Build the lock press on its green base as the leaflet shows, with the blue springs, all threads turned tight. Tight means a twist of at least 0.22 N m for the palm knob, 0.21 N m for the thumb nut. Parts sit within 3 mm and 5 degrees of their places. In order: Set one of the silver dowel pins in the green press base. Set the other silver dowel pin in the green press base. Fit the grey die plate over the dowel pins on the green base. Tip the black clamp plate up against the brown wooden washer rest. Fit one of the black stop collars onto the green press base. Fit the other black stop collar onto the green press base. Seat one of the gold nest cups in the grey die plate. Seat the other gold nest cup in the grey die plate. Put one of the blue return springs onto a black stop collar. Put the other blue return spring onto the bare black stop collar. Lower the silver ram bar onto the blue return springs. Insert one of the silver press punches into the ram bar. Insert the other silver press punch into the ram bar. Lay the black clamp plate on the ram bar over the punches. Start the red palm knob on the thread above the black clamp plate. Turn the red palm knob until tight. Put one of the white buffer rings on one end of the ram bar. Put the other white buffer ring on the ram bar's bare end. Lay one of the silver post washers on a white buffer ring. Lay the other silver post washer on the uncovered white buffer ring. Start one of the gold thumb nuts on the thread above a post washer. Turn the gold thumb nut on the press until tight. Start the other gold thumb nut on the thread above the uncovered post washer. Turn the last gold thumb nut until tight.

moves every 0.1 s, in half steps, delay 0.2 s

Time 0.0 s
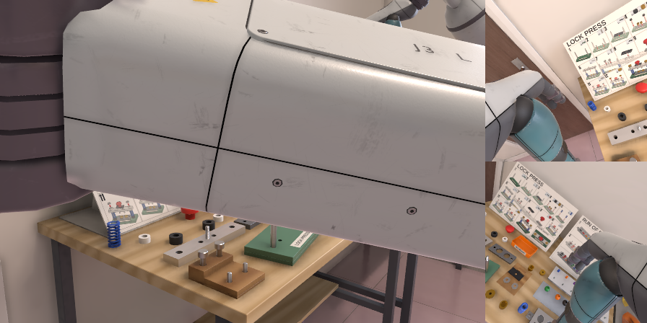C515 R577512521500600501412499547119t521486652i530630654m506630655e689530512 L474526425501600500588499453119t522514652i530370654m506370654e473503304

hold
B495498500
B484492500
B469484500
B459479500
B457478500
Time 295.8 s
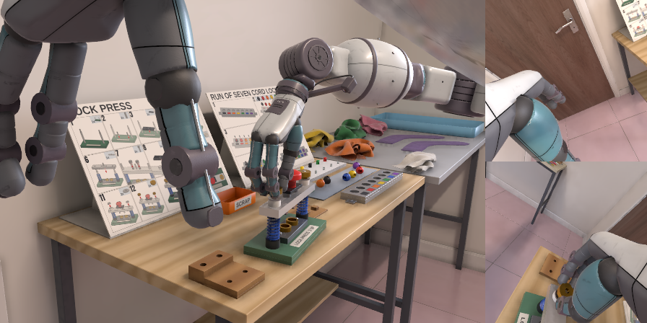C515 R516563450499600500436500424020t521538653i534577654m509579654e631524517 L479524318500600500588500453119t522514652i530370654m506370654e543520211

R500502500500576500500m500492497
R500502500501580502500
R500504500501580502500
R499504498501580502500
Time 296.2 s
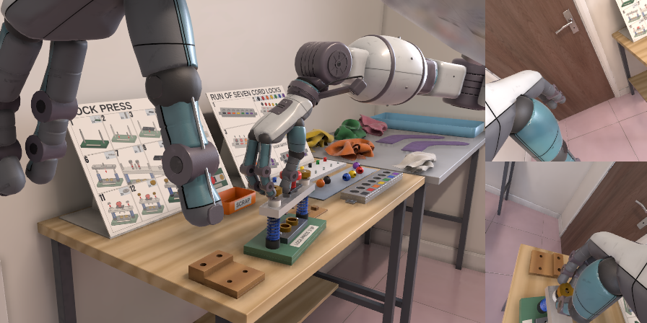C515 R516563450500600500410500455020t521538653i534577654m509579654e636520518 L479523318500600500588500453119t522514652i530370654m506370654e543519211

R499504498500582500500
R498502501500586500500
R498502501502594499500
R497502499503600501500e413478470
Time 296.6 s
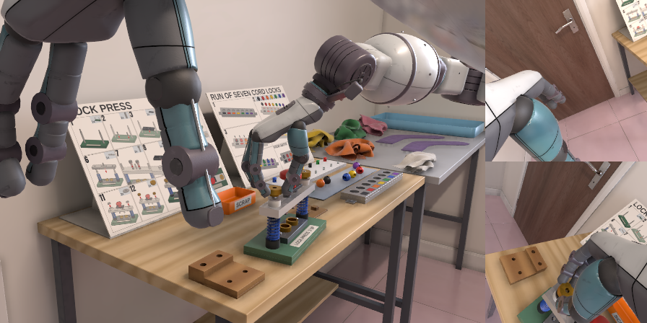C515 R516563449500600499401500511020t521538653i534577654m509580654e634517518 L479523318500600500588500453119t522514652i530370654m506370654e543520211

R497504499503604501500
R497504499504606498500e390474451
R497504499503606497500e394432441
R498504501503606497500e405382425
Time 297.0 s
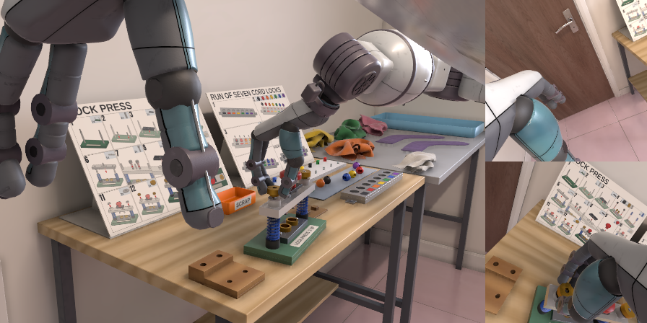C515 R515563449498600499431500573020t521538653i534577654m509579654e619514513 L479524318500600500588500453119t522514652i530370654m506370654e543520211

R501502502504608498500e418362415
R501502502504608498500e427362405
R500502504503608497500e433388405
R500502504501602497500e445428421
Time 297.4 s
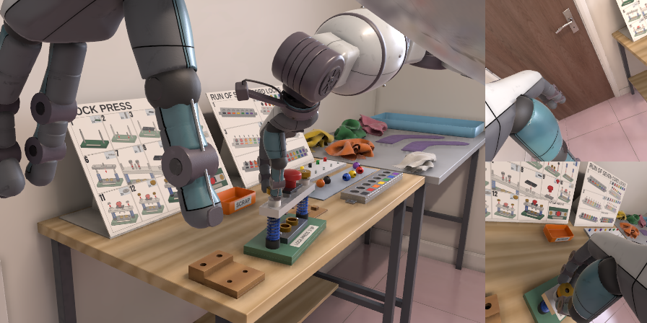C515 R515564449498600500509501600020t522538653i534577654m509579654e597488495 L478524318500600500588500453119t522514652i530370654m506370654e543520211

R502502504502580499500e464458446
R502502504500556500500e477470462
R502502504499542498500e485466465
R503502503499540498500e487426434
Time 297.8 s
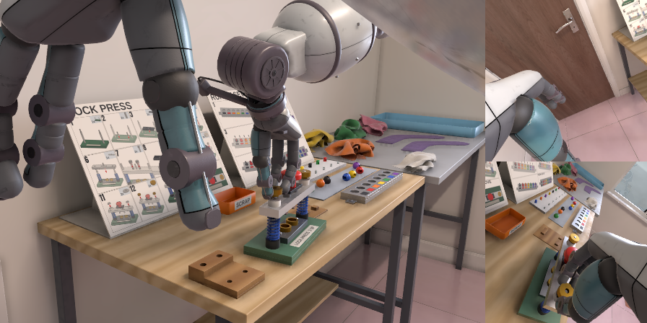C515 R515564449499600501560500580020t521537653i534577654m509579654e590478484 L478524318500600500588500453119t522514652i530370654m506370654e543520211

R503502503500540500500t502515496m499494498e486394402
R502500504500528500500t501507499i500498500m500498500e491418419
R502498504500508500500t500501500i500501500m500501500
R503502503499464498500t500499500i500501500e513516529
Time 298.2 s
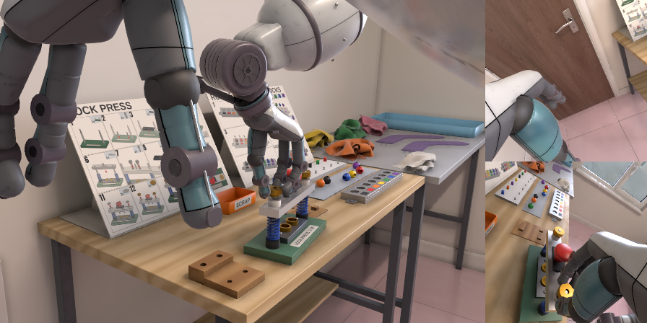C515 R515564449499600501580500560020t521537653i533576654m509578654e587464471 L478524318500600500588500453119t522514652i530370654m506370654e543520211

R503502501499418498500i500502500m500501500e530546574
R502502499499388498500t500501499m500502500e546552591
R501500497500380500500t499500499i500503500m500503500e559550592
R502496495501380502500t499500499i500503500m500503500e570558598
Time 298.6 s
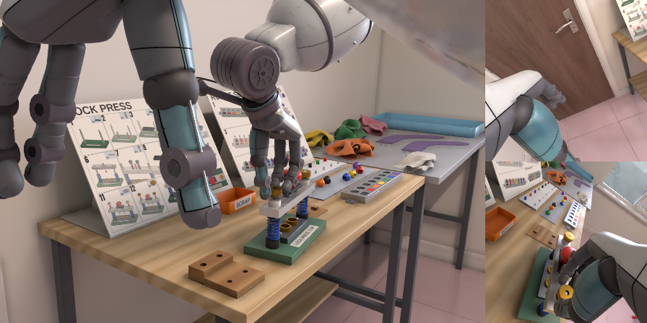C515 R515564449500600500556500583025t522533654i534578654m509579654e589464473 L478524318500600500588500453119t522514652i530370654m506370654e543520211

R503498497499380503500e583568602
R502500499498380501500e594588608
R502500499498382501500i500502500m500501500e602594602
R501498502499384503500i500502500
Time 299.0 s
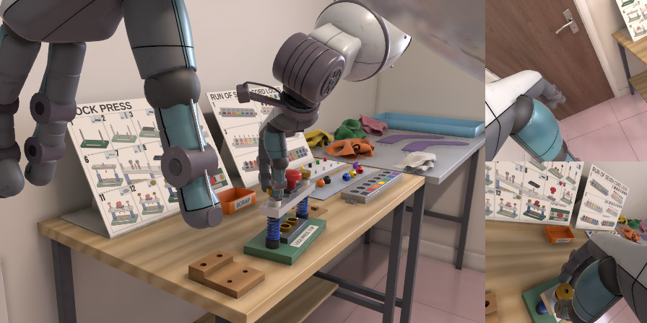C515 R515563449500600500476500597028t521533653i534581654m509582654e602475492 L478523318500600500588500453119t522514652i530370654m506370654e543520211

R501496502499388503500i500502500e612554568
R503496501499396503500t500499501
R502496499497404503500e586538539
R500498500496410502500i500501500
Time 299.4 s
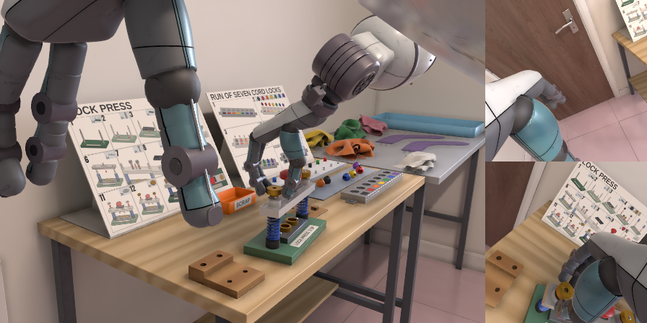C515 R515564449501600501414500551030t521533653i534583654m509583654e622490509 L479523318500600500588500453119t522514652i530370654m506370654e543520211

R499496503497418503500m500501501
R499496503497424503500e535530516
R499496503497428503500
R499496503498430501500
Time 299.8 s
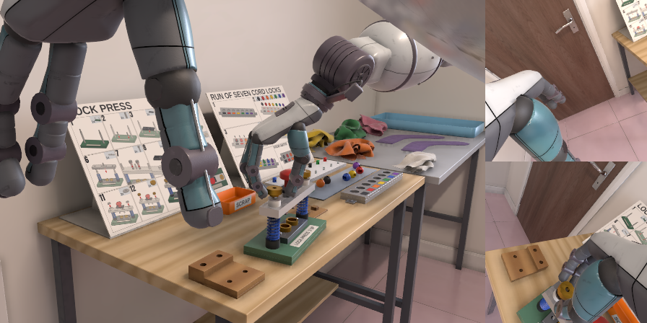C515 R516564449500600501401500487032t521532653i534584654m509584655e637498515 L478524318500600500588500453119t522514652i530370654m506370654e543520211

R498498501498430501500e493552509
R498498501498430501500
R499500503498428501500
R499498503501422502500
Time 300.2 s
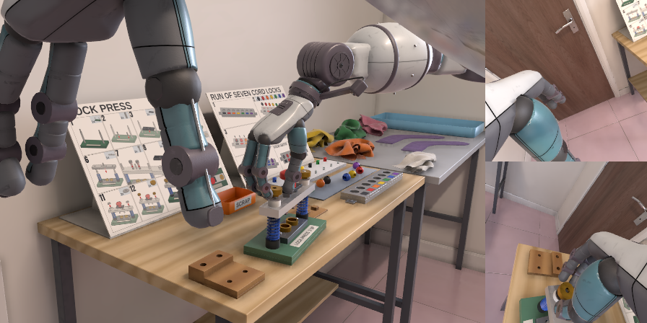C515 R516563449500600500415500448032t521532653i534584654m509584655e637503517 L479523318500600500588500453119t522514652i530370654m506370654e543520211

R498498501500416500500
R496498502500406500500e424534480
R496500500500394500500
R496500500500386500500e391518458
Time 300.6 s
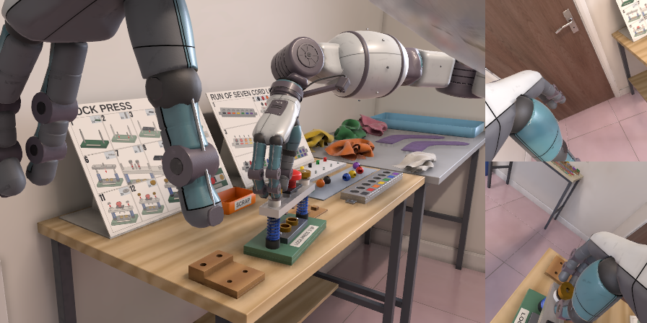C515 R516563450500600500455500411032t521532654i534584654m509584655e629513516 L479523318500600500588500453119t522514652i530370654m506370654e543520211

R496498500500382500500e384506447
R496496500502380499500e390486441
R497498499504380498500e394484436
R497498499504382498500e407462435
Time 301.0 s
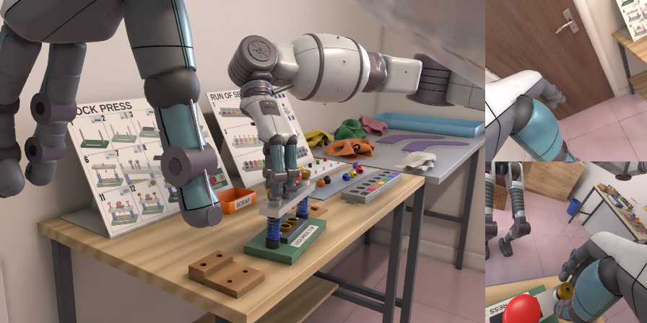C515 R515564450499600499542500409032t521532654i534584654m509584655e604516506 L478524318500600500588500453119t522514652i530370654m506370654e543520211

R497500499504382498500e424424435
R497496499504382498500t500504500i500498501m500496500e442386431
R499496498504382498500t500506500i500495501m500494500e458394437
R500492500502402499500t500506500i500492500m500494500e474424455
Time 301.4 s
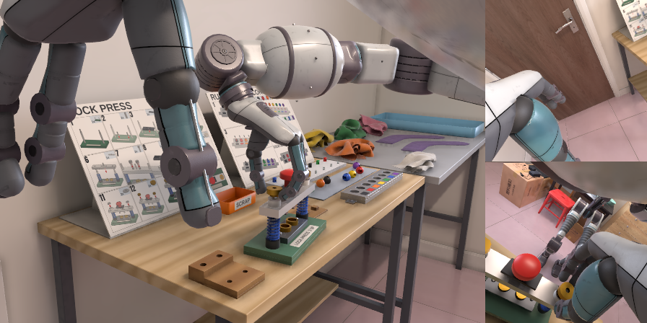C515 R515564450499600499592501460032t521532654i534584654m509584655e592509497 L478524318500600500588499453119t522514652i530370654m506370654e543520211

R503500501502444499500t500505500m500494500e486468478
Rt500504499i500498499m500498499
Rt501511497i499496499m499496498
Rt502517495i499493498m499494497
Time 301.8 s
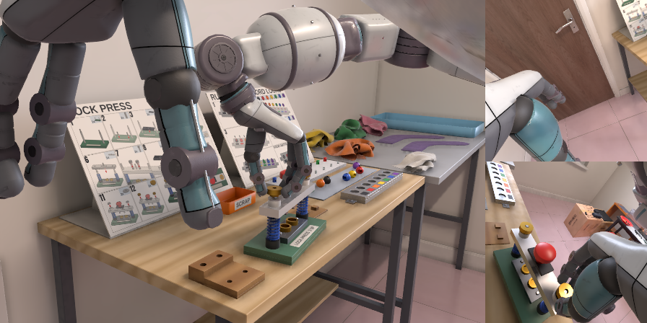C515 R515564449500600500599500514022t521535654i534578655m509578655e586494488 L478523318500600500588500453119t522514652i530370654m506370654e543520211

R500500500502520499500t502520494i499492498m500493497e501480493
R500500500500564500500i499491498m500492497e513474501
R501500502501600502500e528490521
R501502502499614503500i498491497
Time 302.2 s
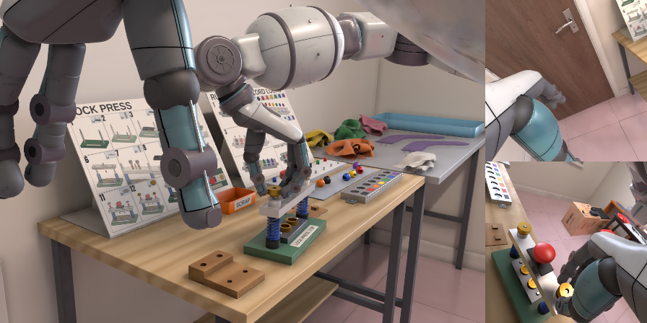C515 R515564449500600501600500504019t521537653i534577655m509577654e586492487 L478524318500600500588500453119t522514652i530370654m506370654e543520211

R502502504499616503500
R501500502497616503500
R503502501497616503500e592530572
R503502501497616503500
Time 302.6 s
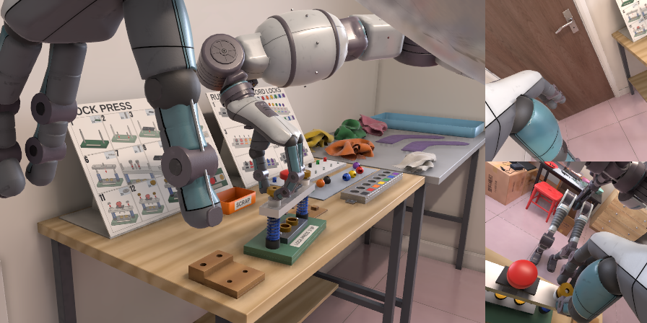C515 R515564450500600502573501431019t521538653i534577655m509577654e593493494 L478524318500600500588500453119t522514652i530370654m506370654e543520211

R503500501497616503500
R502500499497616503500e613488550
R502500499497612503500
R500498500498602505500e594456521
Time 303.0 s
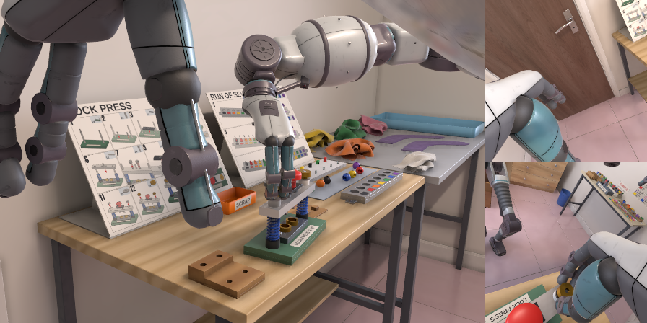C515 R515564450501600502499502400019t521538653i534577654m509577654e612496506 L479524318500600500588500453119t522514652i530370654m506370654e543520211

R500500500498592505500
R502498499500576504500e555432492
R500498500500562504500
R500500500501552502500e522420471
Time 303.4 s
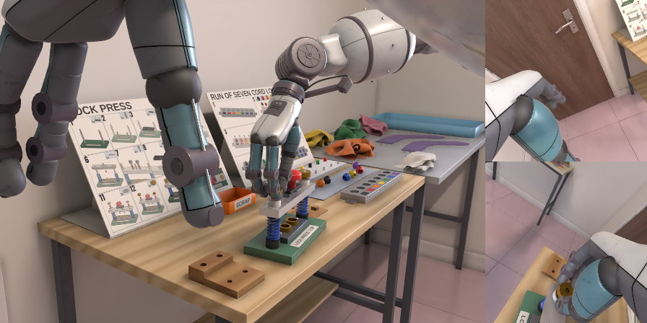C515 R515564449501600500435500424019t522538653i534577654m509577654e630487510 L479523318500600500588500453119t522514652i530370654m506370654e543520211

R500500500501550502500
R500500500501550502500e509438470
R502500499501550502500e511474489
R500500500500548500500e506494499
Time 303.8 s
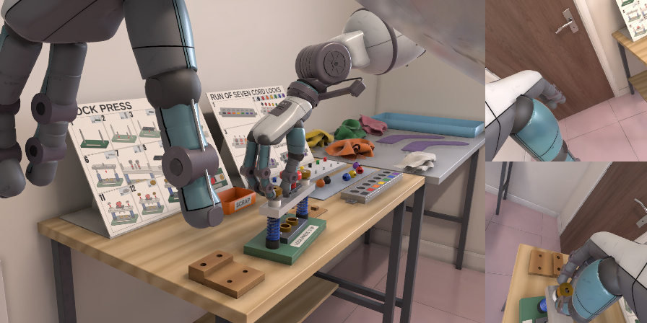C515 R515564449500600500411500454019t522538653i534577654m509577654e635472505 L479524318500600500588500453119t522514652i530370654m506370654e543520211

R500500500502548499500e497498499
R500500500503550501500e494508502
R499500498503556501500e487524510
R499502498501568502500e477542517
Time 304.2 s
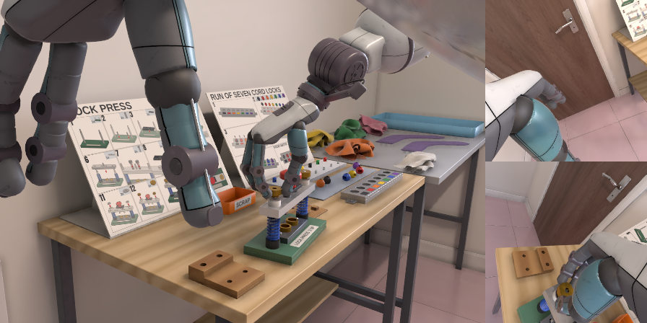C515 R515564449500600500401500487019t522538653i534577654m509577654e636468503 L478523318500600500588500453119t522514652i530370654m506370654e543520211

R500502500500576500500e461550515
R499502498500586500500e438558507
R499502498502596499500
R499502498502604499500e400500460
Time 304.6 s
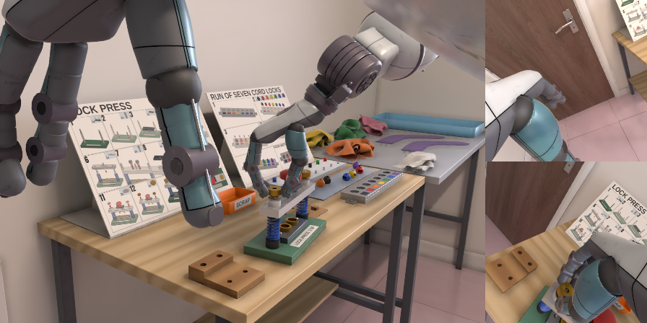C515 R515564449499600500406499535019t522538653i534577655m509577654e632476506 L479523318500600500588500453119t522514652i530370654m506370654e543520211

R500502496502608499500e391506453
R499502498502610499500
R499502498502612499500e393504437
R501502497501614497500e404484428
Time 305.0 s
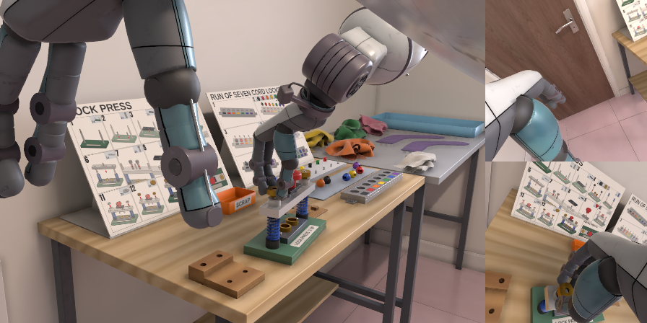C515 R515564449498600499463500593019t522538653i534577654m509577654e608481499 L478524318500600500588500453119t522514652i530370654m506370654e543520211

R500502496501616497500e414490432
R500502496501604497500e434498448
R501502497501574497500t499517495e456492458
R501502497498548496500e474480465
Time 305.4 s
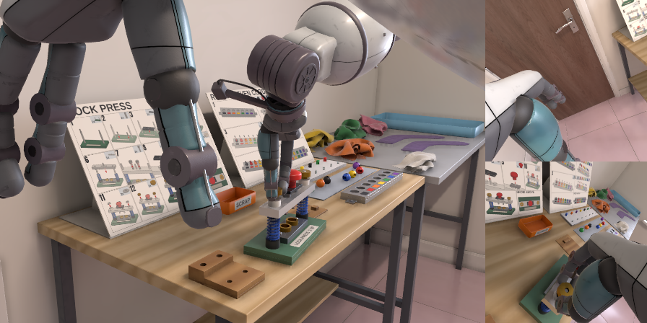C515 R515564448498600500533500595018t522538653i534577655m509577654e595479489 L478524318500600500588500453119t522514652i530370654m506370654e543520211

R503502497499536498500
R503502497499532498500e487496486
R503504497499532498500e489454459
R503504497497534499500e490406421
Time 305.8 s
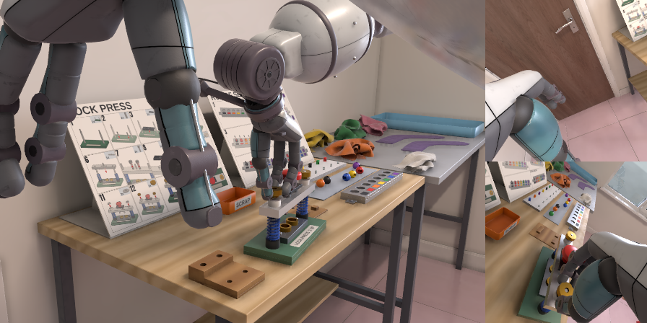C515 R515564449499600501563500577018t522538653i534577655m509577654e589477482 L478524318500600500588500453119t522514652i530370654m506370654e543520211

R503502497498528501500t500510498i499495499m500496499e492410421
R502502499498516501500t500501500i500499500m500499500
R502504499497484499500t500499500i500501500m500501500
R502506499497436497500e521518539
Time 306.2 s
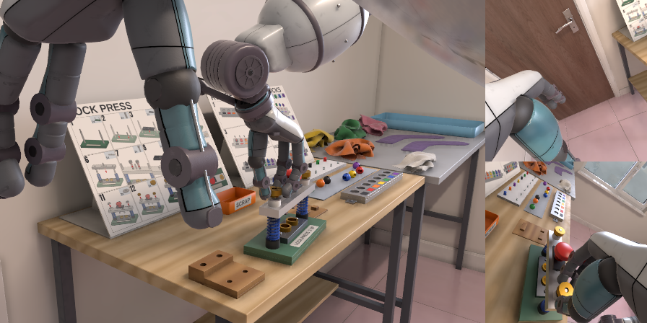C515 R515564448499600502578500562020t523537653i535578655m509577655e586463469 L478524318500600500588500453119t522514652i530370654m506370654e543520211

R500504496499398498500t499500500i500501500m500502500e538534569
R500502496500384500500t499499500i500501500e553548588
R500502496498382501500t499496500i500504500m500505500e565558596
R500502496498382501500i499505500m500506500e578574606
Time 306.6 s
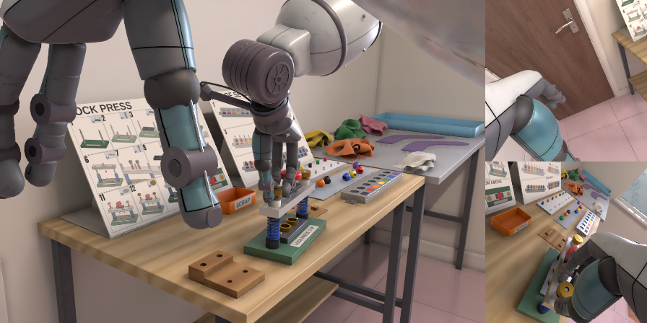C515 R515565448500600501540499592023t522536653i535580655m509579655e590466476 L478524318500600500588500453119t522514652i530370654m506370654e543520211

R501502497498384501500i498504499e591580607
R502502499498384501500i499501500m501503500e602584600
R502500499498386501500m500499500
R502500499498388501500i500499500m500498500e610552570
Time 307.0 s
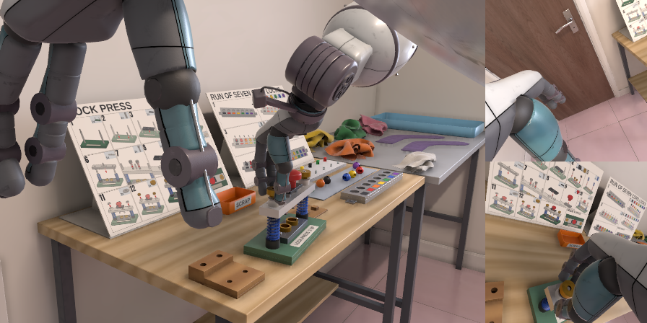C515 R515565448500600501450499587033t522532653i533585655m509586655e610483500 L478524318500600500588500453119t522514652i530370654m506370654e543520211

R502498499496394502500
R503500501496404502500e591540544
R501500502496412500500
R500500500496420500500e553526523
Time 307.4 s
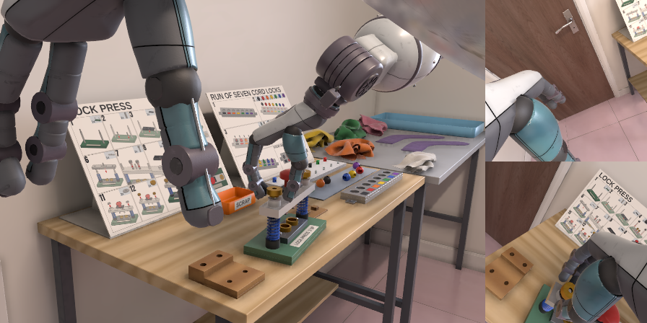C515 R515564448500600502407499537032t522532653i534584655m509585655e625491510 L479523318500600500588500453119t522514652i530370654m506370654e543520211

R498500501496426500500
R498498501496430500500
R499500503496432500500e510526509
R499500503496432500500e499514503
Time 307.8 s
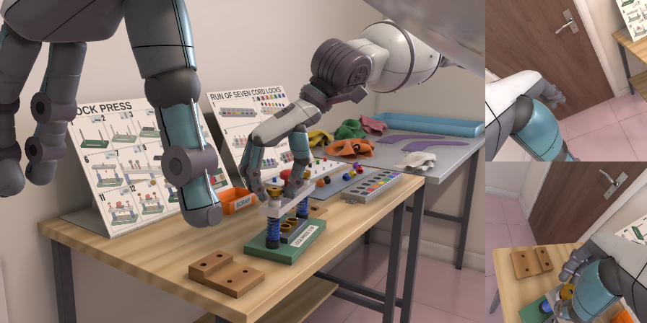C515 R515564448499600502402500482031t522532653i533584655m509584655e636496515 L479523318500600500588500453119t522514652i530370654m506370654e543520211

R498500501497434499500
R497498499497434499500
R497498499497430499500e462542499
R498500501497422497500
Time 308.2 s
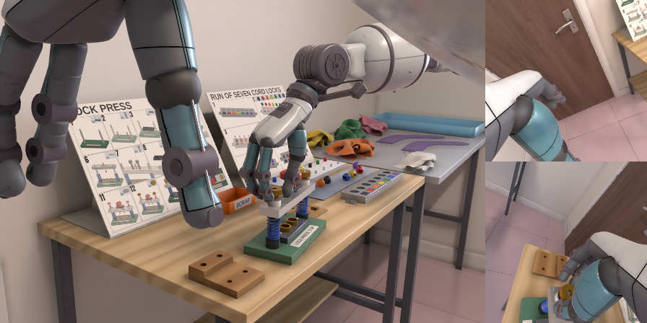C515 R516564448499600502421500438031t522532653i533584655m509584655e636501516 L479524318500600500588500453119t522514652i530370654m506370654e543520211

R498500501498416496500e433536485
R497502499498404496500t499500500e415530475
R496498500498392496500
R496496500498384496500e388514452
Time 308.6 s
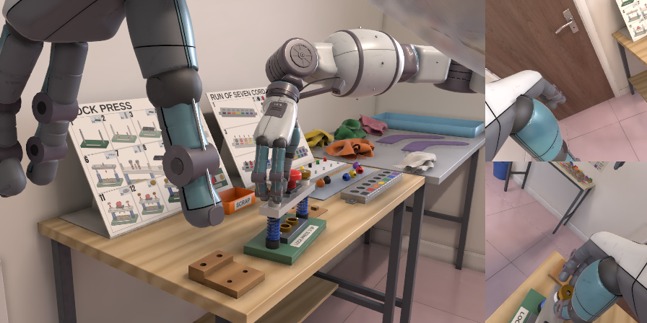C515 R516565449498600501475501403032t522532653i533584655m509584655e623511514 L479524318500600500588500453119t522514652i530370654m506370654e543520211

R497500499500382496500
R497498497503384497500e391496438
R497498497503384497500e401488436
R497498497503384497500e413452433
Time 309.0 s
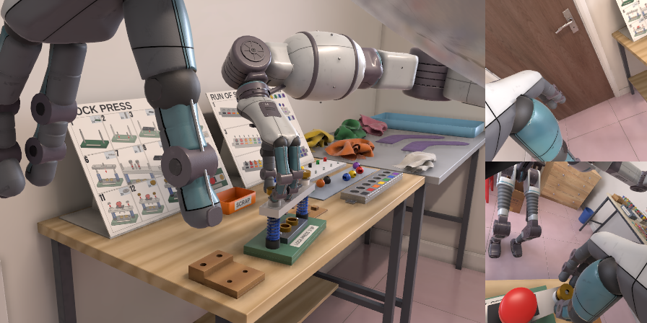C515 R515564449498600499546500411032t521532653i533584655m509584655e606514507 L478524318500600500588500453119t522514652i530370654m506370654e543520211

R497498497503382497500t500502500i500499500m500498500e431408430 Le502502499
R498496496506384498500t500505500i500496500m500495500e449386431
R500494496506386498500t500506500i500492500m500494500e465410443
R501496497503420497500t500505500i500495500m500494500
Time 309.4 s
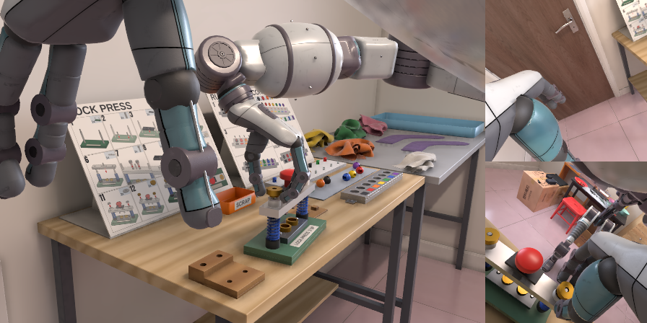C515 R514565449498600499599502483028t521534653i533583655m509582655e588499491 L478524318500600500588500453119t522514652i530370654m506370654e543520211

Rt500500499i500500499m500494500e491480484
R499500503502494499500t501505499i499496499m500498499
Rt501512497i499493498m500497498
R500500500502504499500t502518495i499491498m500495497
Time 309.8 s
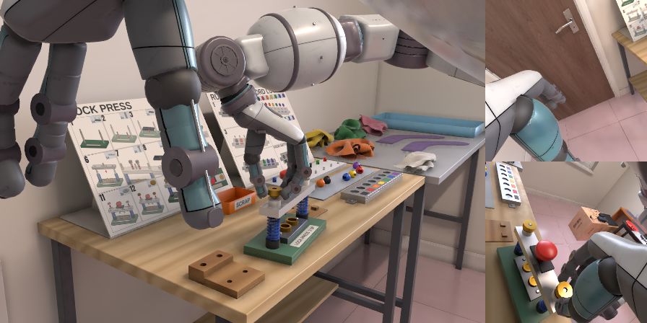C515 R515564449499600500598501519022t521536653i534580654m509576655e585494487 L479524318500600500588500453119t522514652i530370654m506370654e543520211

R500500500500538500500t502518495i499491498m500494497e502480495
R499500503500580500500i499490497m500493497e515478504
R500498504499608503500t503517495
R502498504498616501500
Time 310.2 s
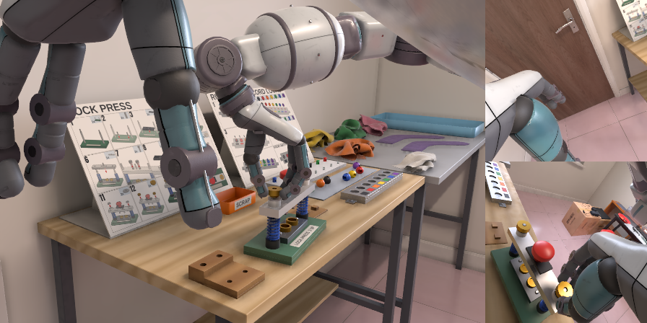C515 R515564448500600501600500502019t521538653i534579655m509576654e585492487 L478524318500600500588500453119t522514652i530370654m506370654e543520211

R502498504498618501500m499493497e563516556
R502498504498618501500
R503498503496618502500e595536575
R505498502496616502500
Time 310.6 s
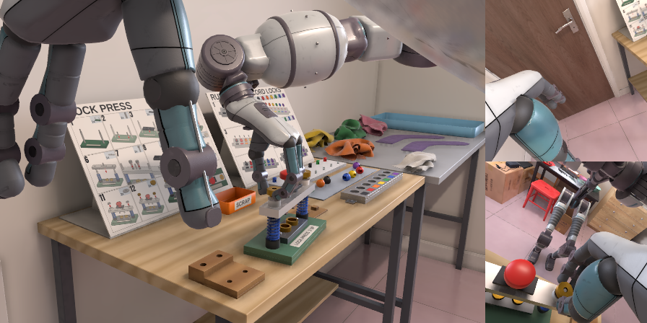C515 R514564449500600502571501429019t520538653i534578654m509576654e593493494 L478524318500600500588500453119t522514652i530370654m506370654e543520211

R506498504497616503500e611506561
R505496502497616503500e614478547
R506498499497610503500t505518495e608464534
R506498499497602503500
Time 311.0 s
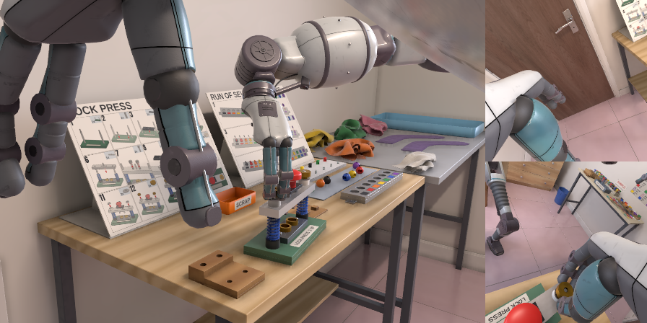C515 R514564450500600502497502400019t519538653i534578654m508576654e613496506 L478524318500600500588500453119t522514652i530370654m506370654e543520211

R506498498497592503500e575436503
R506496498497578503500
R505496496499568503500e537414475
R503498497501564502500t506517495
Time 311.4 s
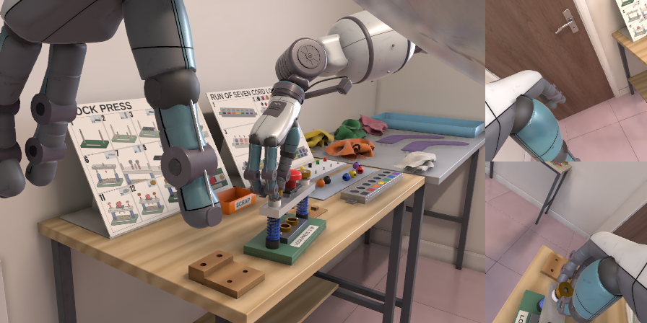C515 R515564450500600500434500425019t519538653i534578654m508576654e630486510 L478524318500600500588500453119t522514652i530370654m506370654e543520211

R505498496501560502500e512420462
R505498496501554502500e512462482
R503498497500550500500e507490497
R502498495500548500500e501494497
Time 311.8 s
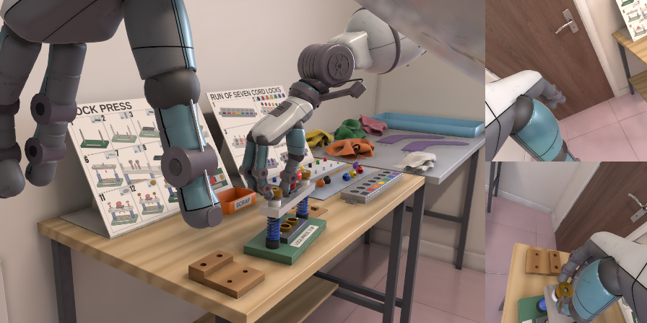C515 R515564450500600500408500460019t520538653i534578654m508576654e635470504 L478524318500600500588500453119t522514652i530370654m506370654e543520211

R502498495501548502500e497496497
R501500493501554502500e492516508
R501500493501564502500e480536513
R499500494501570502500e467546514
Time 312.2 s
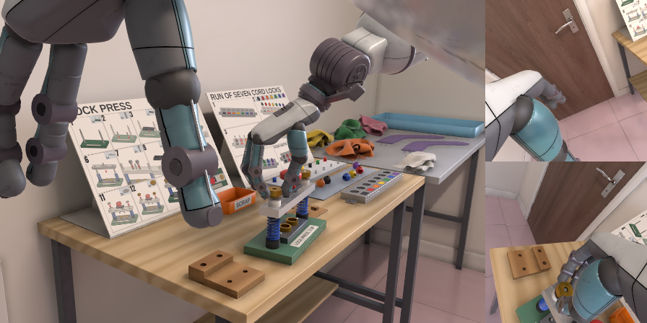C515 R515564450500600500400500493019t521538653i534579654m508576654e636469504 L478524318500600500588500453119t522514652i530370654m506370654e543520211

R499500492501580502500e446556510
R499500492500592500500t506517495i498490497e421546494
R499500492500604500500e401510466
R497500493502610499500e386506453
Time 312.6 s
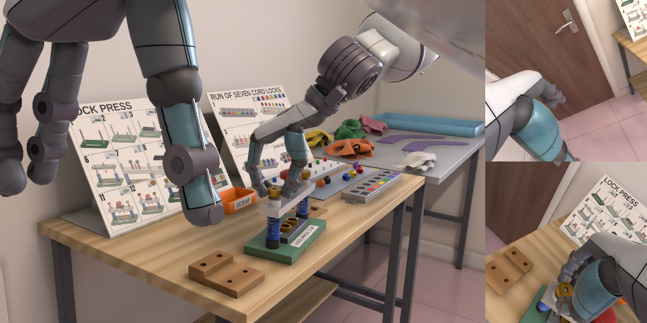C515 R516564449499600499415500552019t521538653i534579654m508576654e626480506 L479523318500600500588500453119t522514652i530370654m506370654e543520211

R497500493504614498500e380508443
R495502493502616499500e386506438
R495502493502616499500e396484425
R496500495502616499500e409490430
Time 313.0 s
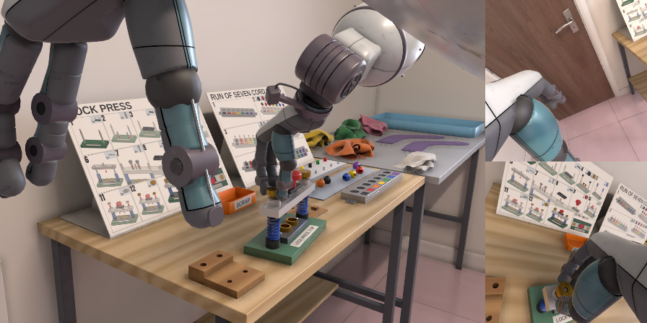C515 R516564449499600499477501597019t521538653i534579654m508576654e605481497 L479523318500600500588500453119t522514652i530370654m506370654e543520211

R496500495504604498500e427496442
R497502497503574497500e450492454
R497500499501546497500e472480464
R497500499500534500500
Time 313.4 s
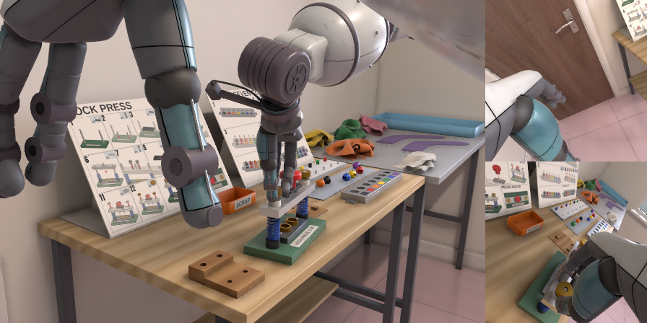C515 R515565448499600500541500591019t522539653i534579654m508576654e593480488 L478524318500600500588500453119t522514652i530370654m506370654e543520211

R497500499500532500500e484496483
R496502502500532500500
R497502499499532498500e486478473
R497502499500530500500t503513497i498490498m500495499e489426437
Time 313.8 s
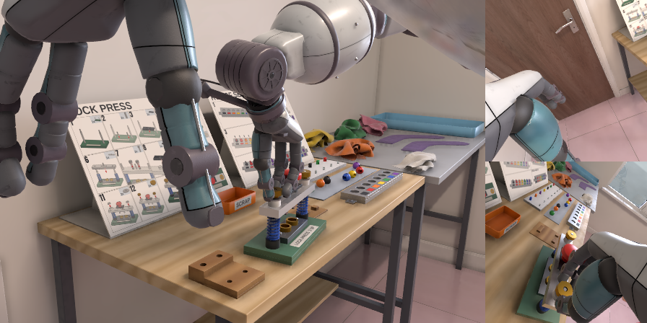C515 R515565448499600501562500578019t522539653i534579655m508576654e589478483 L479523318500600500588500453119t522514652i530370654m506370654e543520211

R498500501500522500500t501505499i499496499m500498500e495422437
R499500503500506500500t500499500i500501500m500501500
R497504503500462500500
R499504503500414500500i500501500m500501500e532502534
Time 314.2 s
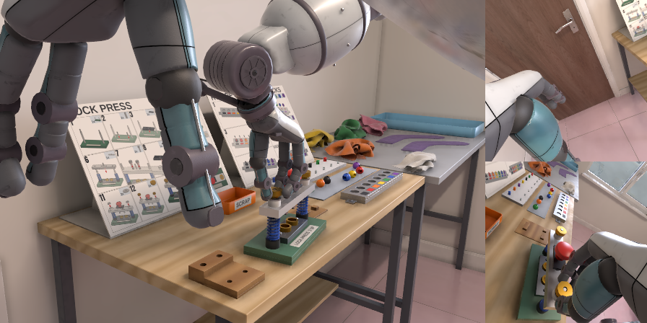C515 R515565448500600501574500567021t522537653i534580655m509577654e587467473 L479524317500600500588500453119t522514652i530370654m506370654e543520211

R501502497499388498500t500499500m500501500e548532571
R502502495499384498500t500497500i500502500m500502500e561552591
R499502498498384501500t500496500i500503500m500504500e573558595
R499502498499384503500t500497500i500503499m500503499e584576601
